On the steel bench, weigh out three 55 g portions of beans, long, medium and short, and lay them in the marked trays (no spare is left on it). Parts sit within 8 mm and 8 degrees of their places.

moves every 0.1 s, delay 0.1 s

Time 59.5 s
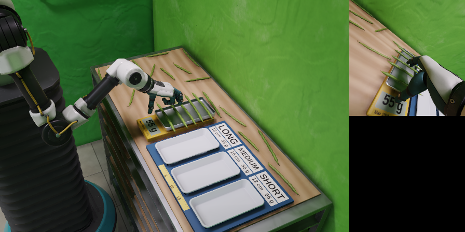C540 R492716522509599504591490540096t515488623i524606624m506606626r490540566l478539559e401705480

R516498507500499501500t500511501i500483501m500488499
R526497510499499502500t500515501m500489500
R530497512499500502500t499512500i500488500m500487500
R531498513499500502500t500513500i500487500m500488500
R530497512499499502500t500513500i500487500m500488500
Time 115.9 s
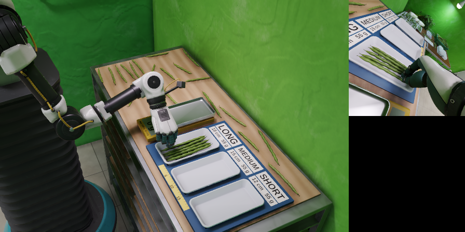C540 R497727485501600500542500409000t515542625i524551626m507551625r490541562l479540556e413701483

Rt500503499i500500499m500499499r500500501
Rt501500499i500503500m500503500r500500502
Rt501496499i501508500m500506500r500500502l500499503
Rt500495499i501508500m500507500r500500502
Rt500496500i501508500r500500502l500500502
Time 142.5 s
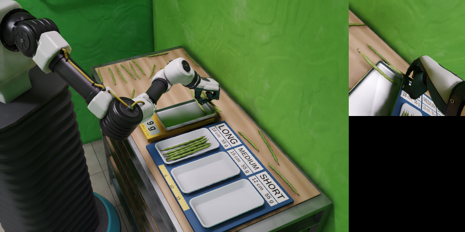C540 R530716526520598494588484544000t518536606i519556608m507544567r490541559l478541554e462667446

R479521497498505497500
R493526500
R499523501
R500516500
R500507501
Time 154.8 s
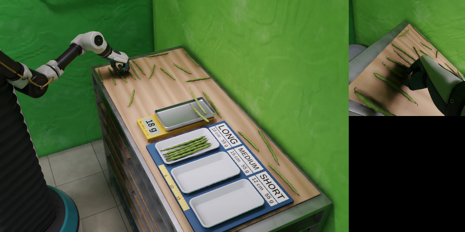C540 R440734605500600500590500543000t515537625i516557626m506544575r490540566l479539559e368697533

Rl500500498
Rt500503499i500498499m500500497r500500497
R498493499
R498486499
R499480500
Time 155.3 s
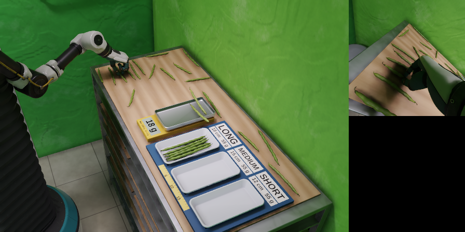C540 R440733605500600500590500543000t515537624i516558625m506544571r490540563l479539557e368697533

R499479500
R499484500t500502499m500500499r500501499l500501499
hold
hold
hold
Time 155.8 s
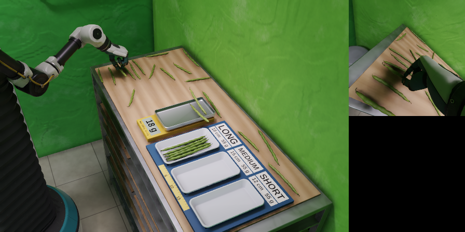C540 R440726605500600500590500543000t515537624i516558625m506544570r490541562l478540556e368696534

R512494487501500500500
R526490473502500501500
R536488462503500501500
R540487458503500501500
R542485457502500501500
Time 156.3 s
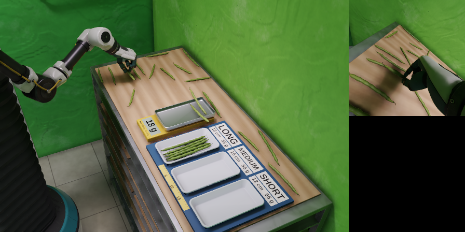C540 R452723593499600503590500543000t515537624i516558625m506544570r490541562l478540556e377697526

R542485457502500501500
R542485457503500501500
R542485456503501501500
R542484456503501501500
R542485456503500501500
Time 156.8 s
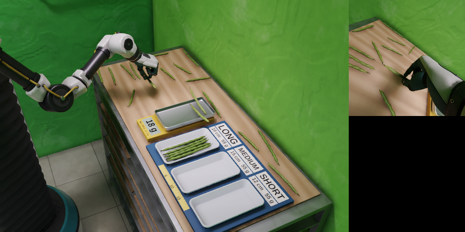C540 R478715568496600508590500543000t515537624i516558625m506544570r490541562l478540556e403688497

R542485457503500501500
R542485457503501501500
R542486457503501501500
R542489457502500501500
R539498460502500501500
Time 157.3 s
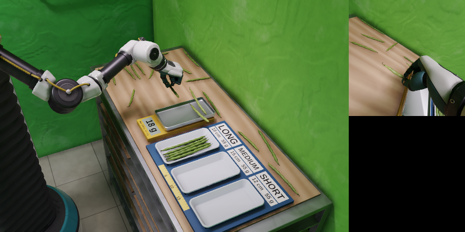C540 R500709547494599513591500542000t515537624i516558625m506544570r490541562l478540556e415674483

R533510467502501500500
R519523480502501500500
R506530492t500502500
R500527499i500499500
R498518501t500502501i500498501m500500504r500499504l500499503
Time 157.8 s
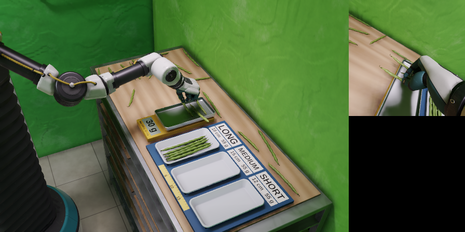C540 R512720535492598516591500542000t515539624i516555625m506544570r490541562l478540556e419669485

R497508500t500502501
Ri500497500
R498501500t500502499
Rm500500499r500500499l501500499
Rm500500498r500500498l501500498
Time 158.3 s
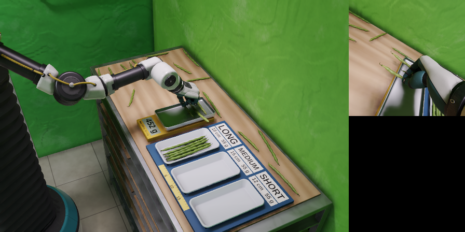C540 R512723535493598516591500542000t516540624i516554626m506544573r490540566l478539559e418670488

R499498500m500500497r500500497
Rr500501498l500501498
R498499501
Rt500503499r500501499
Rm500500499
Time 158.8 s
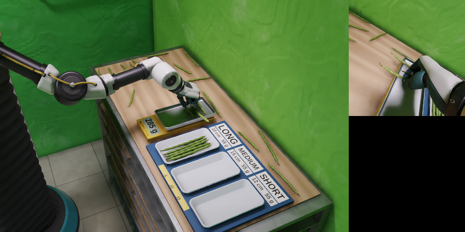C540 R512723535493598516591500542000t515540624i516554626m507544571r490541563l479540556e418670488

Rt500502500
Rt500500501i500499500m500500501
Rt500498500i500502500m500500501
R498499500t500496500i499504500
Rt500493500i499508500r500500501
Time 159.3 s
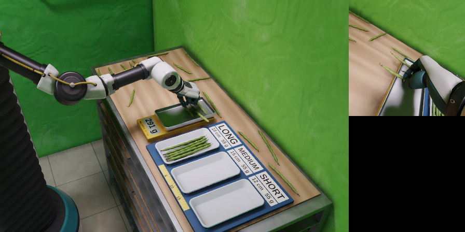C540 R512723535493599516591500542000t515539625i516554626m507544571r490541562l479540556e418670488

Rt500490500i499509500m500500502r500500502l500500501
Rt500490499l500500502
Rt500496500r500500502
Ri500501500m500500501
Rt500502500m500499501r500499501l500499501
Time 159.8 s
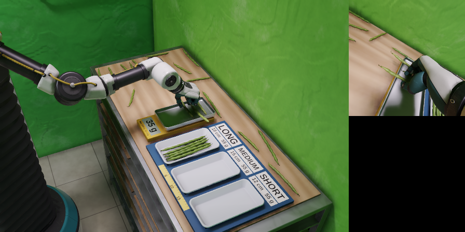C540 R512723535493598516591500542011t515528624i515564626m507544573r490541565l478540558e418670488

R496494501r500499501
R491485506
R482479514499501499500l501500501
R467485526498501499500
R456495535498501499500
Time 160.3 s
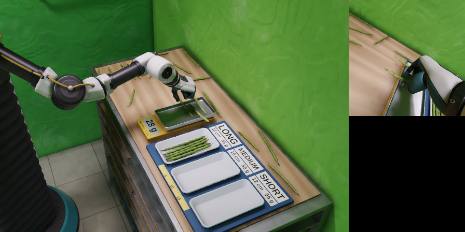C540 R505717541494599514591500541009t515530624i515563625m507543574r490540566l479539560e416672482

R452501540498501499500
R452503541497502499500
R452504540497502500500
R453504540497501500500
R453503540498501499500
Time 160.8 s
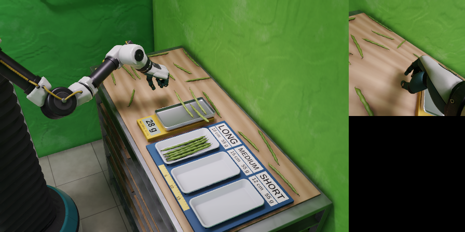C540 R482719560496599510592500538009t515530624i515563625m507543574r490540566l479539560e406684487

R453503540498502499500
R453504539497502499500
R454504540497501499500
R453504540497501499500
R453504539497501499500
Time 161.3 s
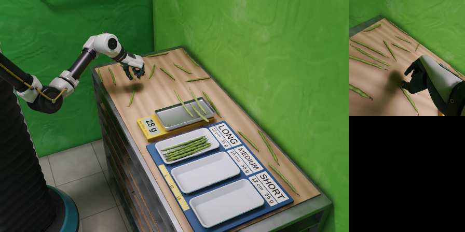C540 R457722582498600506594500535009t515530624i515563625m507543574r490540566l479539560e386698510

R454504538497501499500
R457504535497502499500
R462504531
R470505525499501500500
R480509517499500500500
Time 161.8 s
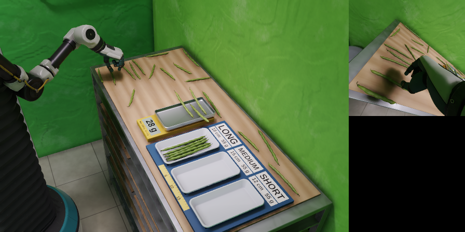C540 R434725600500600501594500533009t515530624i515563625m507543574r490540566l479539560e364699531

R487511510499500500500
hold
hold
R499498499
hold
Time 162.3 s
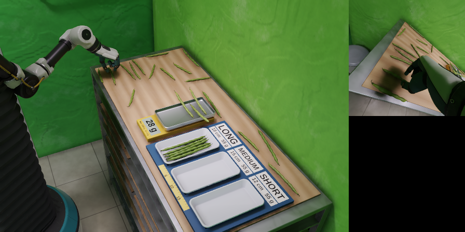C540 R430729604500600500594500533009t515530624i515563625m507543574r490540566l479539560e359698535

R499501500
R500507500500499499500
R500512500
R500512500500499500500
R499508499
R498503499
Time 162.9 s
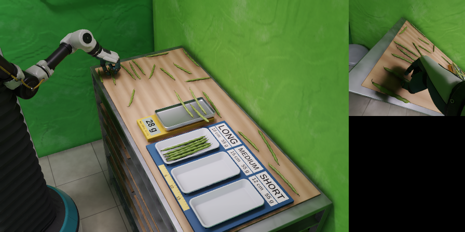C540 R431734604500600500594500534009t515530624i515563625m507543574r490540566l479539560e359698533

R498500500
hold
hold
Rt500504500i500495500
hold
Rt500504500i501494500
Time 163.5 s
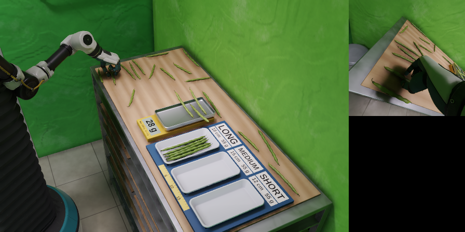C540 R431734604500600500594500534008t515531624i515563626m507543574r490540566l479539560e359699533

Rt500504500i501492499
Ri501492499
Rt500504500i501493499
Rt500504500i501493499
Rt500502499i501495498l500500499
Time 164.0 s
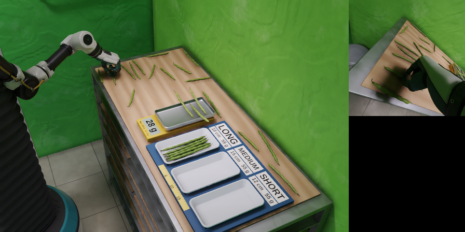C540 R431734604500600500594500534000t515536624i516557626m507543574r490540566l479539560e359698533

Rm500500498r500500498l500500498
hold
R498498499m500500497r500500498l500500498
R498491499r500501498
R499484500
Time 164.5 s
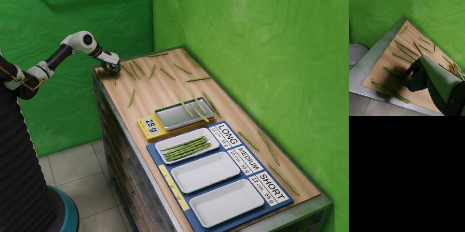C540 R431734604500600500594500534000t515536624i516556625m507543572r490540564l479539558e359699533

R499479500
R499481500
R499487500
hold
hold
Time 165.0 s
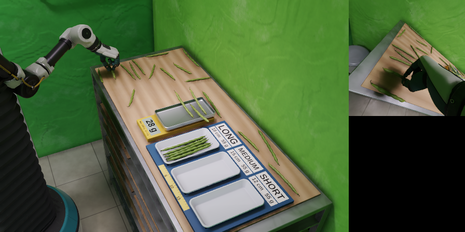C540 R430727604500600500594500534000t515535624i516555625m507543571r491541563l479539557e359698535

R512496487
R525493472499499499500t501504499i500498500m500500499l500500499
R535490461498499499500
R540489456498500499500
R541489455498500499500
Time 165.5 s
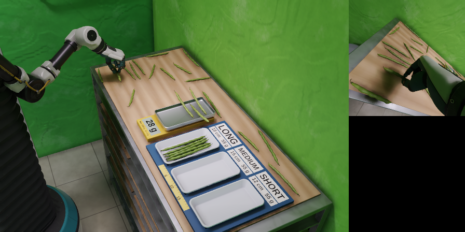C540 R440725594501600498594500535000t515536624i516556626m507543570r491541562l479539556e367700528

R540489456497499499500
R541489455497499499500
R541488456498500499500
R541489455498500499500
R541488455497499499500
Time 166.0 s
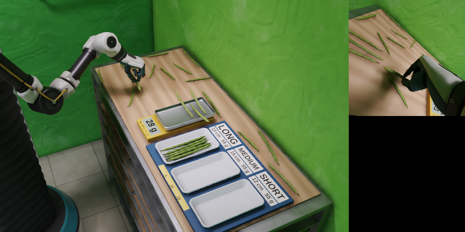C540 R466719567502600494593500536000t515536624i516556626m507543570r491541562l479539556e394695501

R540489455497499499500
R541488455498500498500
R540489456498500498500
R540489456497499499500
R542489456497499499500i501496499
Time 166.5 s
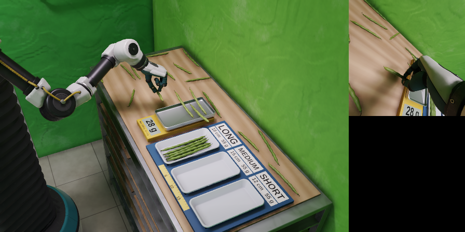C540 R489714543504599489593500537000t515536624i516556626m507543570r491541562l479539556e410679480

R541490456498500498500
R538495458498500498500
R534503463
R523515475499500499500
R511524487499500499500
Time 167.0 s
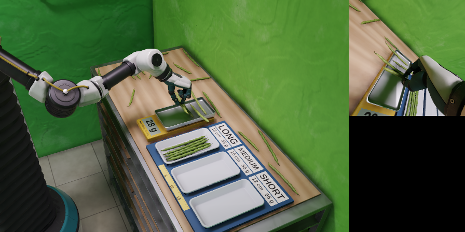C540 R510713521506599486593500537000t515536624i516556626m507543570r491541562l479539556e416669475

R503525496
R500518499
R498509501
hold
R498499500
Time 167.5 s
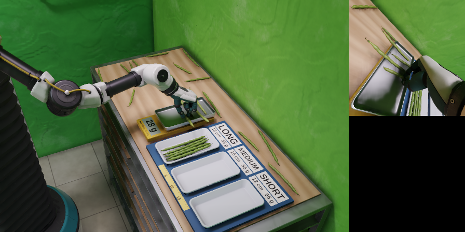C540 R512723519506599485593500538000t515536624i516556626m507543570r491541562l479539556e415673479

hold
Rt501502499i500497499
Rt500501500i500499500
Rt500499500i500501500
Rt500497500i500503500
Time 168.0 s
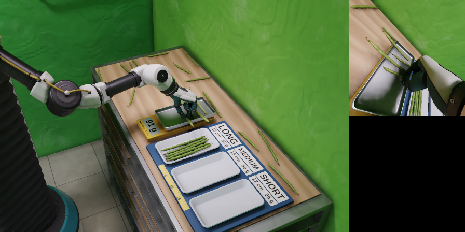C540 R512724519507599485593500538000t515536624i516556626m507543570r491541562l479539556e414673479

Rt500495500i500505500
Rt500493500i499508499m500500502r500500502l500500502
Rt500497500i499506499
Ri499503499m500500502
R498495501m500500502r500500502l500500502
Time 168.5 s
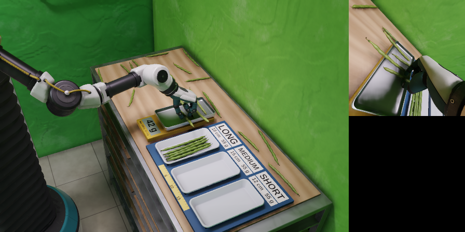C540 R512724518506599485593500538009t515529624i516563625m507543571r491541564l478539558e414673479

R496482504500499500500m500500502
R491470511
R479474528501499500500
R468488544502498501500m499500501
R462498553503497502500
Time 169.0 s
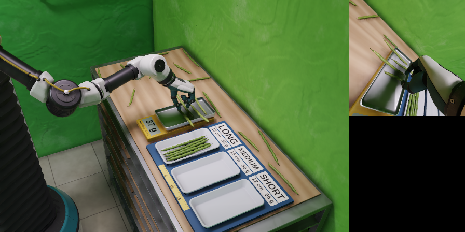C540 R508715524507599486592499539009t515530624i515564625m507543573r491541566l478539559e415671477

R463503554503497502500
R463506554502497501500
R463505554502497501500
R462505553503497501500
R463505552503497501500
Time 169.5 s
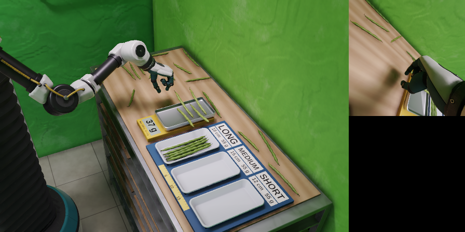C540 R486717556505599491590500544009t515530624i515564625m506543574r491541566l478539559e403688498

R463505552502497502500
R463505552502497502500
R463505553502497501500
R463506553503497501500
R464505551503497501500
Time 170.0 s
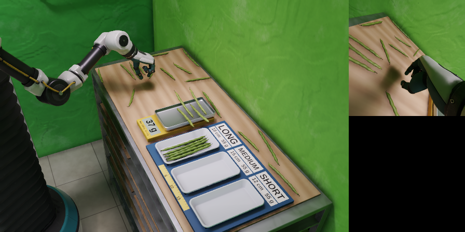C540 R468721582503600495587500548009t515530624i515564625m506543574r491541566l478539559e391693517

R464505550502497501500
R468505544502497501500
R473506537502498501500
R481510526502499501500
R488512516
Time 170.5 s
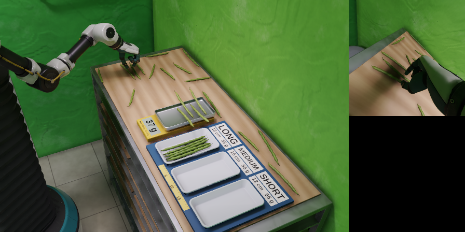C540 R451725608501600499585500553009t515530624i515564625m506543574r491541566l478539559e378692536

R494507506
hold
hold
hold
R499506500500499500500t500501500
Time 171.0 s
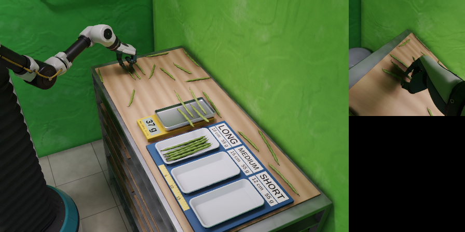C540 R448728612500600500585500553009t515530624i515564625m506543574r491541566l478539559e375691539

R499512500500498500500t500502500i500499500m500500498r499500498l501500499
R498513499t500501500i500499500m500501500r500499500l501500500
R498509499t500502500m500500499r500500499l500500499
R499504500t500499500i500502500m500500501r500500501l500500501
R499500500t500501500i500499500m500500499r499500500l500500499
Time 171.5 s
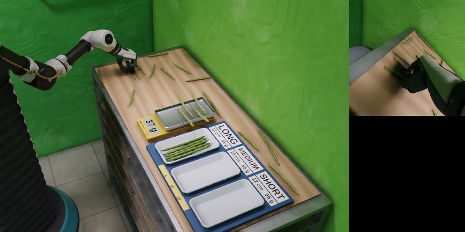C540 R447734612500600500584500555007t515532624i515563625m506543573r490540565l479539559e375692538

Rm500500498r500500499
Ri500498500r500500498l500500498
Rt500501500m500500498r500500498
Rt500501500r500500498l500500498
hold
Rt500501500i500498500m500500499
R498498499t500501500
R498492499t500501500
R499485500t500502500i500498500
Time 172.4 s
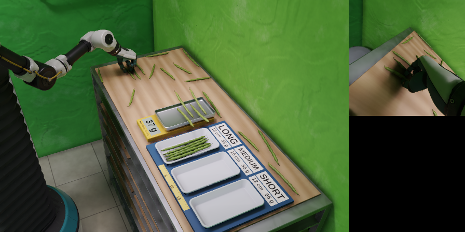C540 R448734612500600500584500555005t516533624i516562625m506544570r490540562l478539556e375692538

R499483500
Rt499499500i500500501m500500503r500500503l501500502
Rt499503500i500496500m500500505r500500504l501500503
R499498500i500495500m500500504
R499498500i501494500
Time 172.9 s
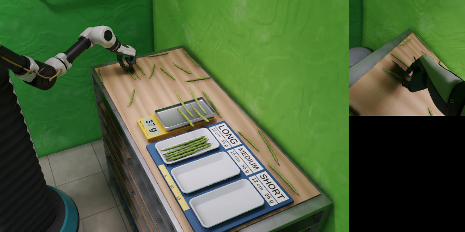C540 R447730612500600500584500555002t515535624i516560626m506543573r490540565l479539558e375691538

Rt500503500i501495500l500500501
R498497499t500503500i501494499
R498490499t500503500
R499482500t500503501
R499474500t500502500i500499500
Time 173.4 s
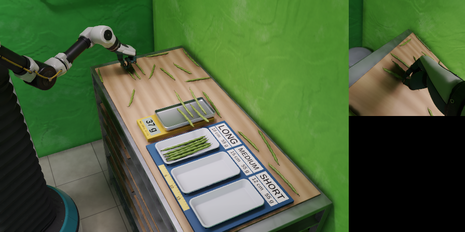C540 R447728612500600500584500555000t515539624i517552625m506543574r490540566l479539560e376691538

R499470500t500503499i500496499m500500499r500500499l500500499
R499471500t500503499m500500497r500500497l500500498
R499475499i501495499l500500497
R499485499m500500497r500500497
R498494500t501504499
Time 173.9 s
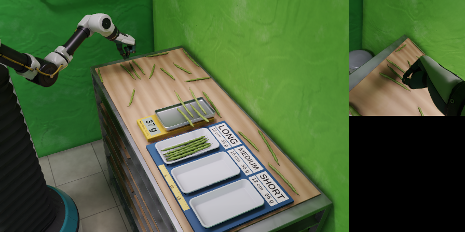C540 R448714612500600500584500555000t515540625i517552626m506543572r490540563l479539557e377689541

R498498500
hold
Rr500501500
Rt500499500i499504501
Rt499482502i498522503m500500501
Rt498463502i497543501m500500503r500500502l500500501
